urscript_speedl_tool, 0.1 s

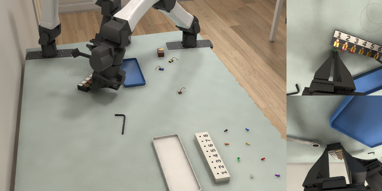R -162 709 1196, -26 83 -49, 88 -1 -48, 39. L -189 708 1058, -29 95 11, 37 0 93, 9. Camera 731, -1 58 82, 100 2 0

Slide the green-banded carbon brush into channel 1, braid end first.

speedl(in_tool([0.000, 0.000, 0.000, 0.00, 0.00, 0.00]), a=5) # right
rq_move(135) # right
speedl(in_tool([0.001, 0.000, 0.000, 0.01, -0.07, 0.02]), a=5) # left
rq_move(241) # left
